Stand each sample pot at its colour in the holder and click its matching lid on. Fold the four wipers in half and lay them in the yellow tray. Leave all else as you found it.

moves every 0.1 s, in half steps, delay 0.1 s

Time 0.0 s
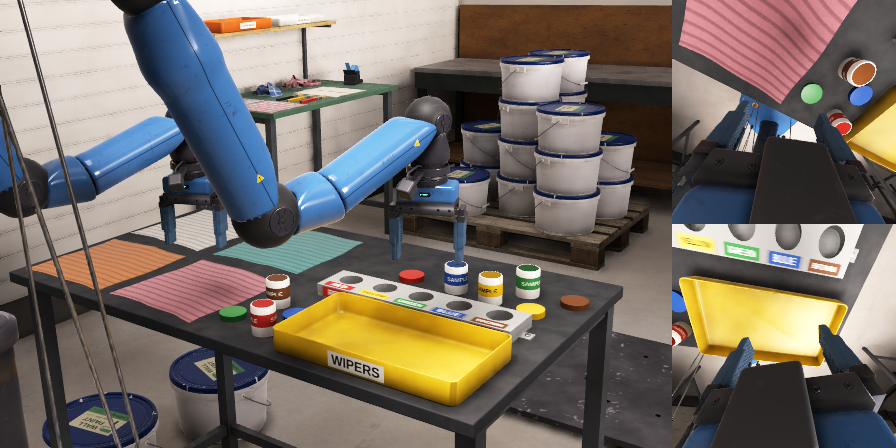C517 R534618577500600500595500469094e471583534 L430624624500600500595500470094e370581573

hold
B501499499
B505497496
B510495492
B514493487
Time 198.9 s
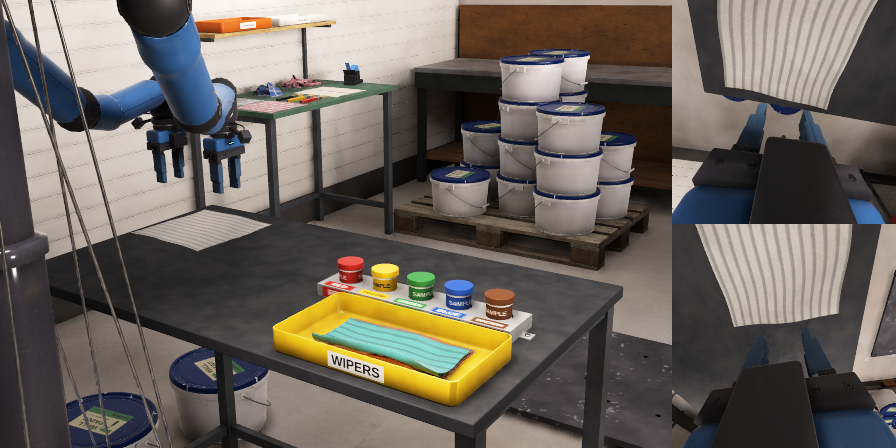C517 R431631743500600500561500580049e429566663 L391630772500600500440500420048e358570699

R500536498e500540500 L500538500e500540500
R500536498e500540500 L500536498e500540500
R500538498e500540500 L500538498e500540500
R500530500e500540500 L500530500e500540500
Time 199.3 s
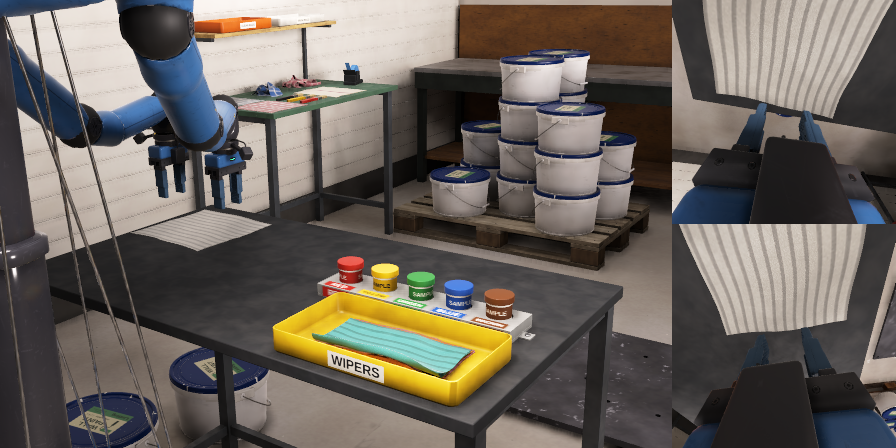C517 R431640743500600500561500580049e429575663 L392640772500600500440500420048e358579699

R500516500e500530500 L500514500e500530500
L500502500
hold
hold
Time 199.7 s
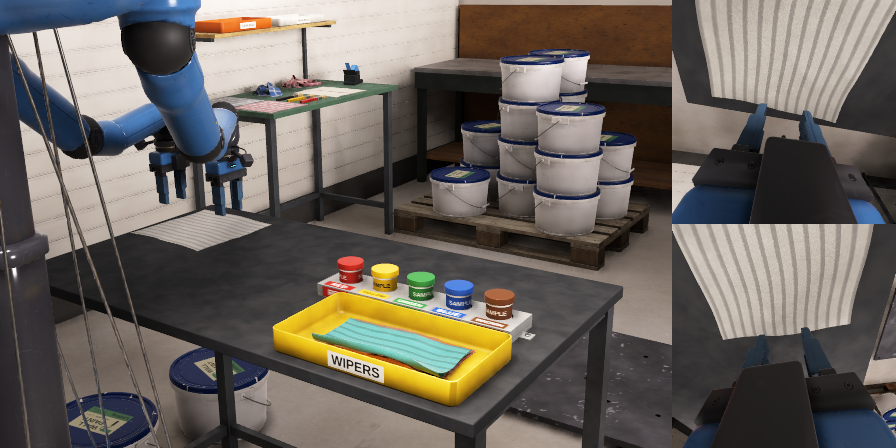C517 R431643743500600500561500580049e429581663 L392643773500600500440500420048e358585699

hold
R498504500500502500500 L500506502500502500500
R498512500500504500500 L501512504500504500500
R498522501500506500500 L502520507500506500500
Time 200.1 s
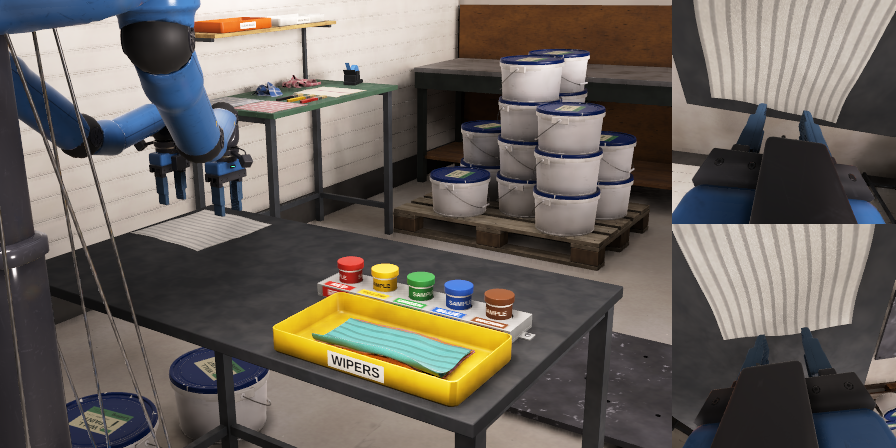C517 R431644742500600500561500579049e429581663 L392644773500600500439500421048e358585700

R498530501500506500500 L504528507500508500500
R498538500500506500500 L504538507
R498542500 L503546505500502500500
R500540500 L501542502502502500500
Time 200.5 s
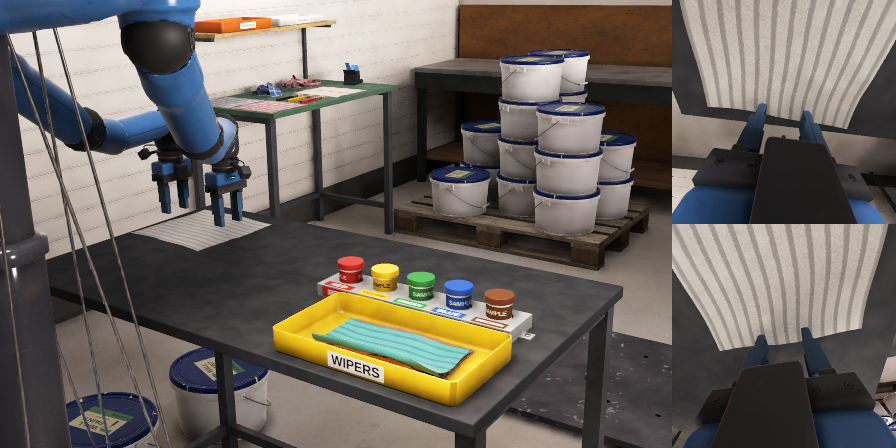C517 R430651743500600499565500576049e429580664 L392651774500600500436500423048e359581702

R500534500 L500534500
R500524500 L500524500
R500512500 L500514500500500500500
R500506498
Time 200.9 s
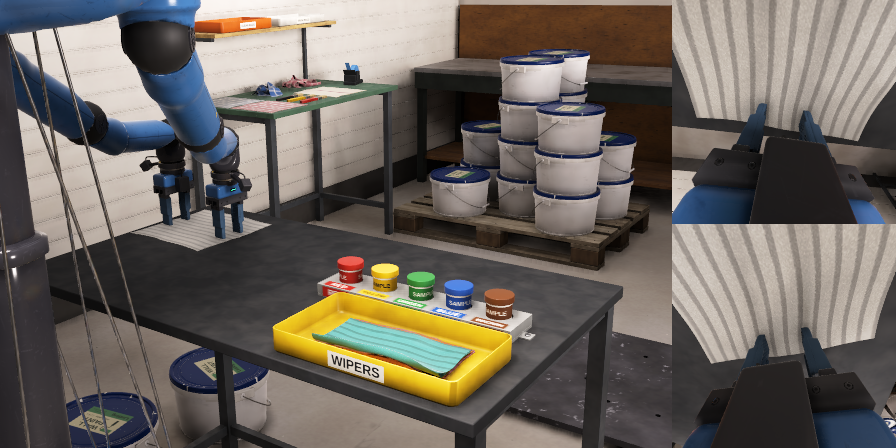C517 R430658743500600500565500576049e429576666 L393658775500600500435500424048e361578704

hold
L500506500
hold
hold
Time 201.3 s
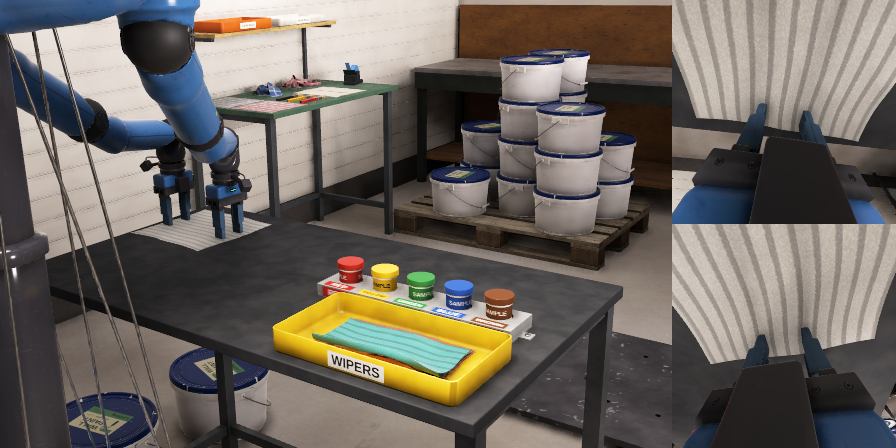C517 R430658743500600500565500576048e429576666 L393658775500600500435500424048e361577705

R500504498500500500494 L500504498500500500494
hold
hold
hold
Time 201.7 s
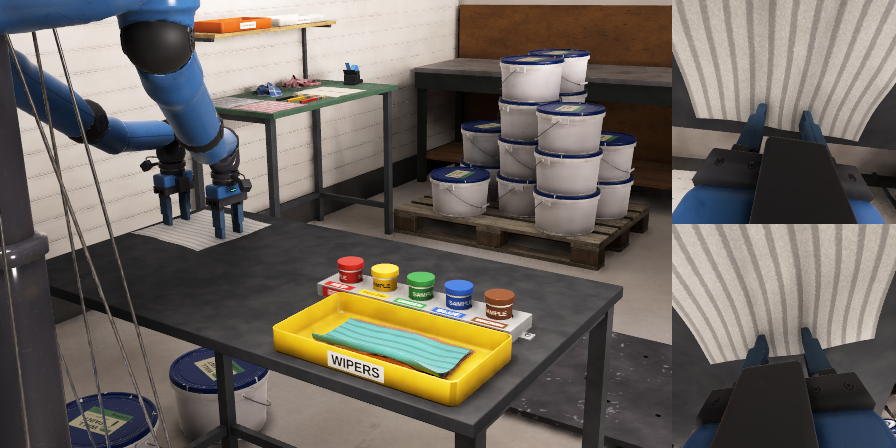C517 R430658743500600500565500576048e429577666 L393658775500600501435500424048e361578704

hold
R500504500 L500506500
R500504500500500500493 L500506500500500500493
hold
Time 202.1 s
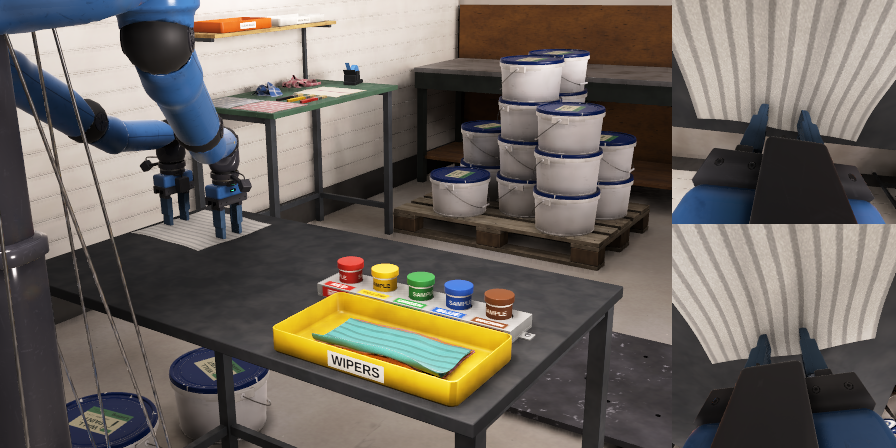C517 R430658743500600500565500576037e429576666 L393658774500600501435500424037e361577704

hold
R502504500500500500494 L500504500498500500494
hold
hold
